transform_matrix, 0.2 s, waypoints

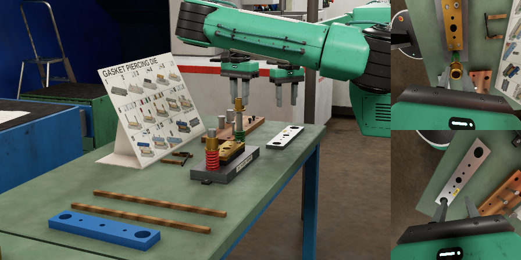R 443 -377 122, 0 0 -100, 71 71 0, 44. L 512 -105 180, 0 0 -100, 97 -26 0, 28. Base. Camera -46 1349 513, 42 -87 -26, -90 -43 -3
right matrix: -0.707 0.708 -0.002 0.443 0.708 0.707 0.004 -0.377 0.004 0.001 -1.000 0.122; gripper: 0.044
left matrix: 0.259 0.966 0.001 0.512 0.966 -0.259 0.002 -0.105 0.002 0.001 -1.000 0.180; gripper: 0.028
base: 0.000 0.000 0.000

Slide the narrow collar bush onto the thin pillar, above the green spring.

right matrix: -0.707 0.707 0.000 0.444 0.707 0.707 0.002 -0.377 0.002 0.001 -1.000 0.122
left matrix: 0.260 0.966 0.003 0.512 0.966 -0.260 0.000 -0.104 0.001 0.002 -1.000 0.167; gripper: 0.000
